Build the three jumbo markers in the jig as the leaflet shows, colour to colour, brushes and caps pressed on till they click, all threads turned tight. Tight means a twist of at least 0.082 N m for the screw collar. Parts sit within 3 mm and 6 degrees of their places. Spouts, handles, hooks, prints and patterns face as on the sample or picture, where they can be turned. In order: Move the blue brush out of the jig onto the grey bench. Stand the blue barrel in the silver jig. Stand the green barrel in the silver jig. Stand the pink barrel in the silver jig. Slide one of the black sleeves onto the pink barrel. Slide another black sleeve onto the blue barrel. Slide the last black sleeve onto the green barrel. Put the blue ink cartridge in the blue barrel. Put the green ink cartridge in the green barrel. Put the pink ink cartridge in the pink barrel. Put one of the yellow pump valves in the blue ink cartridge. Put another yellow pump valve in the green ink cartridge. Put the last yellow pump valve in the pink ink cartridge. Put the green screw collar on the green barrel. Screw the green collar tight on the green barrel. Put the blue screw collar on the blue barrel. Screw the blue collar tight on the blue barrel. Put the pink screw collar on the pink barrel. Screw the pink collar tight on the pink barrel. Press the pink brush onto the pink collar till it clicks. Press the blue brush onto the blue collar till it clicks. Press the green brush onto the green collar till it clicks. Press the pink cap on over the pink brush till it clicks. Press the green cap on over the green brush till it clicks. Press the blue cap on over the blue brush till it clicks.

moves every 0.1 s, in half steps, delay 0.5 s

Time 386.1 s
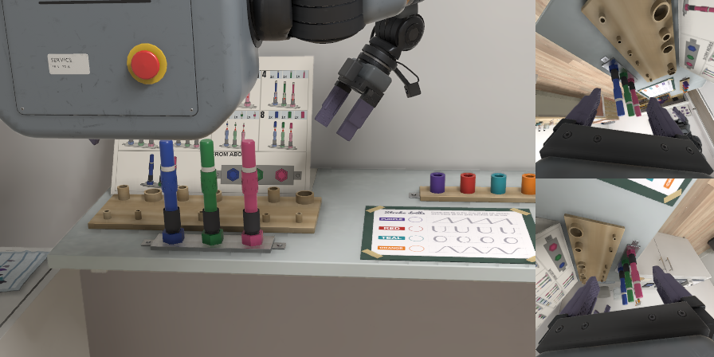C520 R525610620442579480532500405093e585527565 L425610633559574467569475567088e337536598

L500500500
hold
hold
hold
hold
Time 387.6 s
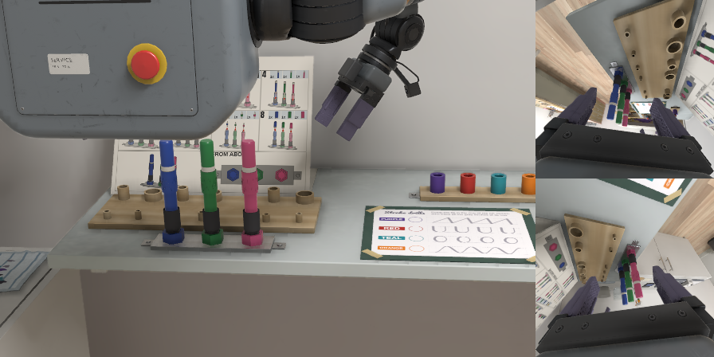C520 R525610620442579480532500405093e585527564 L422610636550579464558500581094e343534603

done
